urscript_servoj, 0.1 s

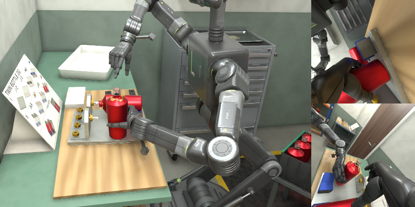R joints 139 41 -122 124 97 -23 26, 412 -23 258, 13 22 -97, 51 82 26, 72, tips 15 -12 123, 15 105 124, 6 44 74, -10 40 66, -22 39 59. L joints 46 59 -59 114 129 -32 -151, 444 80 98, 73 -62 -29, 66 75 4, 70, tips 16 1 125, 21 -84 126, 4 -84 126, -13 -84 122, -28 -96 107. Torso joints 248. Base. Camera 554 1194 762, -21 -86 -46, -98 21 5
servoj([2.4291, 0.7192, -2.1380, 2.1598, 1.6850, -0.4058, 0.4603]) # right
rq_move(65) # right
set_thumb([0.015, -0.012, 0.123]) # right
set_index([0.015, 0.105, 0.124]) # right
set_middle([0.006, 0.044, 0.074]) # right
set_ring([-0.010, 0.040, 0.066]) # right
set_little([-0.022, 0.039, 0.059]) # right
servoj([0.8017, 1.0246, -1.0364, 1.9956, 2.2440, -0.5515, -2.6342]) # left
rq_move(69) # left
set_thumb([0.016, 0.001, 0.125]) # left
set_index([0.021, -0.084, 0.126]) # left
set_middle([0.004, -0.084, 0.126]) # left
set_ring([-0.013, -0.084, 0.122]) # left
set_little([-0.028, -0.096, 0.107]) # left
set_torso([0.248])
set_base([0.000, 0.000, 0.0000])

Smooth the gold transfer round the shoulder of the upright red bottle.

servoj([2.4651, 0.5992, -2.1737, 2.1025, 1.5748, -0.3865, 0.6888]) # right
set_index([0.015, 0.106, 0.124]) # right
set_ring([-0.010, 0.041, 0.066]) # right
set_little([-0.021, 0.039, 0.059]) # right
servoj([0.8026, 1.0225, -1.0384, 1.9917, 2.2445, -0.5540, -2.6321]) # left
rq_move(109) # left
set_thumb([0.013, -0.040, 0.122]) # left
set_index([0.021, -0.063, 0.123]) # left
set_middle([0.005, -0.072, 0.124]) # left
set_ring([-0.012, -0.077, 0.121]) # left
set_little([-0.027, -0.095, 0.106]) # left
set_base([0.000, 0.000, 0.0002])
